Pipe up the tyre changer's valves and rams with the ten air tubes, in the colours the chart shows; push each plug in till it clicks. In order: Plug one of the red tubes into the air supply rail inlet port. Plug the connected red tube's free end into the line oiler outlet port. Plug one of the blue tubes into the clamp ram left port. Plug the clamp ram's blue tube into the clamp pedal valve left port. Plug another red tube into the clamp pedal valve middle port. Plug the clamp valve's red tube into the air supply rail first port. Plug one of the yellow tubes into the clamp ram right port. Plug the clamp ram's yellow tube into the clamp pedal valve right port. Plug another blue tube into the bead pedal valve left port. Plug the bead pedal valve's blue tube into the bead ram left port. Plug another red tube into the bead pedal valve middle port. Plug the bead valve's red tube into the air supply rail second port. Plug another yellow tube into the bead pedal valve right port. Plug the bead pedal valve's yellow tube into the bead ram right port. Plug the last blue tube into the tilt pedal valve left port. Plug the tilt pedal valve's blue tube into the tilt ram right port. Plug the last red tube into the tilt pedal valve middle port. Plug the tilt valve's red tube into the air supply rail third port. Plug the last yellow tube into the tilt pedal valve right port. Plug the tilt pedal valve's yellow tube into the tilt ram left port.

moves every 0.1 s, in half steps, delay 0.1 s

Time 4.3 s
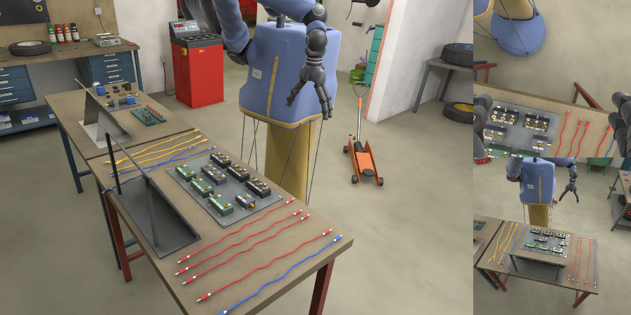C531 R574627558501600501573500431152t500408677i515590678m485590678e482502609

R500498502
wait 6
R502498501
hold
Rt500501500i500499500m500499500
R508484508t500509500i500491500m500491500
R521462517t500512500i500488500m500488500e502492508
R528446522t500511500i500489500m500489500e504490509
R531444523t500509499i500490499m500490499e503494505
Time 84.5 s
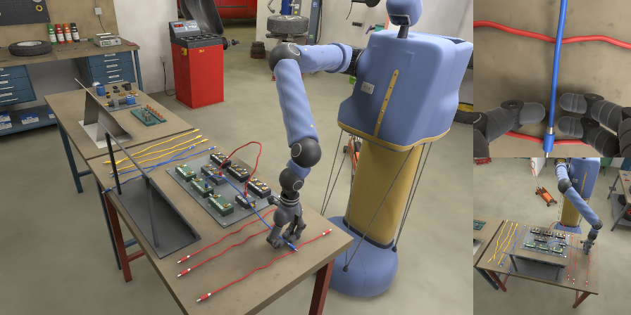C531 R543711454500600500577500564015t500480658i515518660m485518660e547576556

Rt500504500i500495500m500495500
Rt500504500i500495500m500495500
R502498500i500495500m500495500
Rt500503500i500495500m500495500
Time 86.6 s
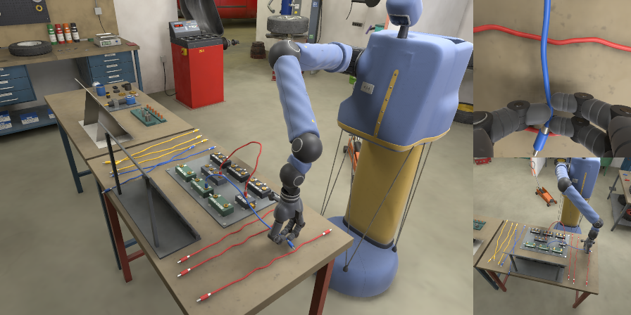C531 R543705454500600500577500564000t500487658i515507660m485507660e547574556

R500474502
hold
hold
hold
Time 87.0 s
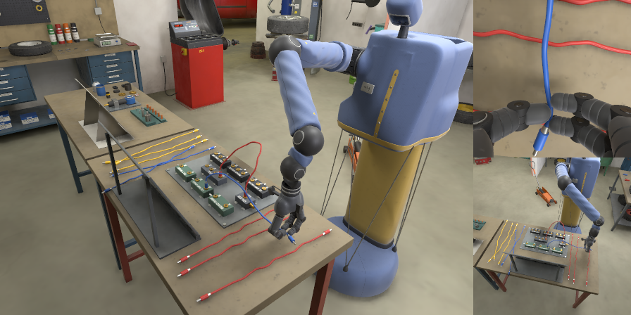C531 R543701454500600500577500564000t500487658i515507660m485507660e547570557

hold
hold
R499466511497490503500
R495432522494480508500
R490400533491472513500t500510495i500492496m500492496e484412551
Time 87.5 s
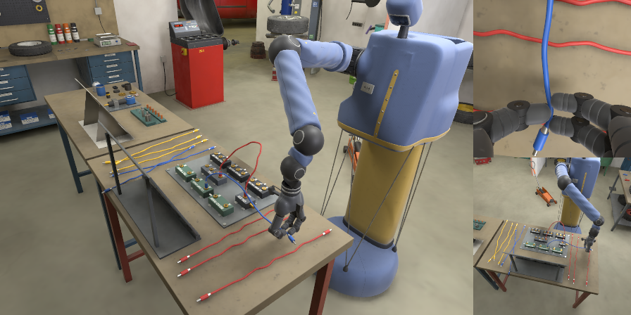C531 R542699455499600499575501566000t500487658i515507660m485507660e546568559

R490386542491466513500t500509495i500493496m500493496e485400564
R488376542489462515500t500510495i500492496m500492496e489394573
R486378545490460517500t500510494e492398576
R484382551491452523500t500512493i500490494m500490494e497396585
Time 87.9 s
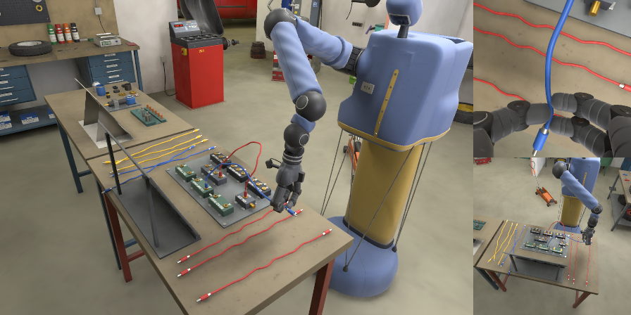C531 R540679462492599492560512579000t500487658i515507660m485507660e543545573

R480390561491444529500t500510494i500491495m500492495e499398595
R479406571491436537500t500512493i500490494m500490494e503404602
R476424578492432543500t500514491i500488493m500489493e504414606
R476446578495432547500t500516490i500487492m500487492e494440600
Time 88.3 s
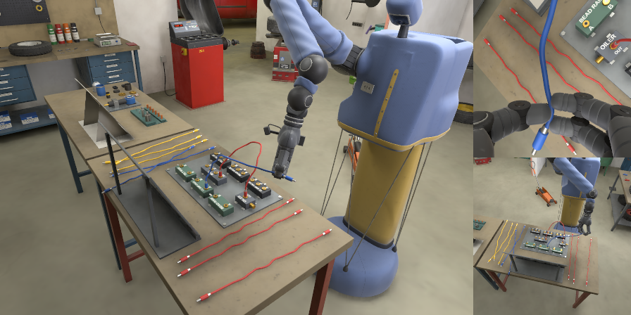C531 R534652475476594475515528595000t500488658i515507660m485507660e543522595

R476464578500434549500t500517488i500485491m500486491e467480599
R476482576503438555500t500519487i500484490m500485490e446516596
R475496574504440559500e447524585
R477514574507444560500e441544577
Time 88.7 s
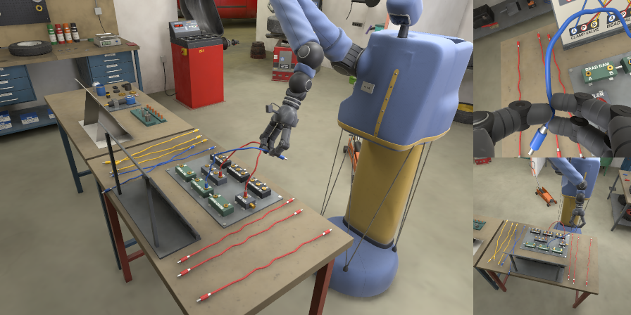C531 R528644492460581458458524587000t500489658i515507660m485505659e537515617

R480530569509450560500i500483490e425578570
R482558558509460551500e431588544
R484580545509470543500
R493604529505482530500
